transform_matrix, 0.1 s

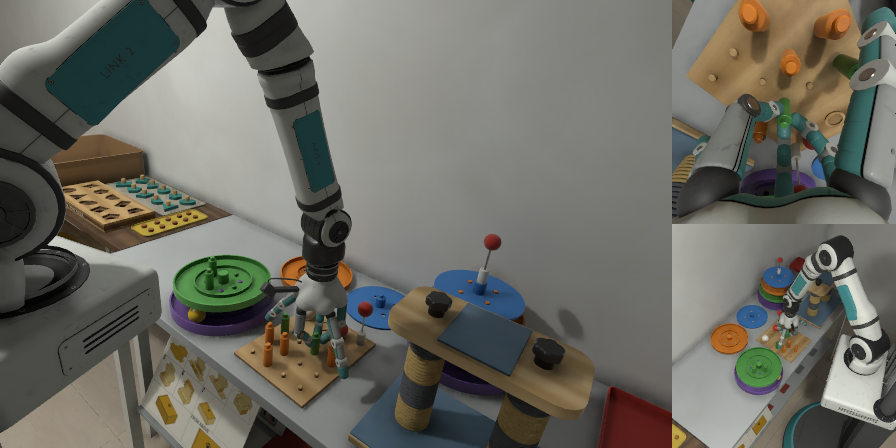R 428 -227 47, 0 0 -100, 93 -37 0, 12, tips 0 -14 145, 105 -34 136, 9 11 145, -8 11 146, -105 -34 135. Base. Camera -172 -459 583, 86 31 -40, 37 -92 9
matrix: 0.366 0.930 0.002 0.428 0.930 -0.366 -0.004 -0.227 -0.003 0.003 -1.000 0.047; gripper: 0.012; thumb: 0.000 -0.014 0.145; index: 0.105 -0.034 0.136; middle: 0.009 0.011 0.145; ring: -0.008 0.011 0.146; little: -0.105 -0.034 0.135
base: 0.000 0.000 0.000

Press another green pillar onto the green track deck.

matrix: 0.367 0.930 0.002 0.428 0.930 -0.367 -0.004 -0.228 -0.003 0.003 -1.000 0.048; gripper: 0.000; thumb: 0.000 0.009 0.128; index: 0.099 -0.032 0.140; middle: -0.005 -0.007 0.130; ring: 0.006 -0.008 0.130; little: -0.099 -0.032 0.139
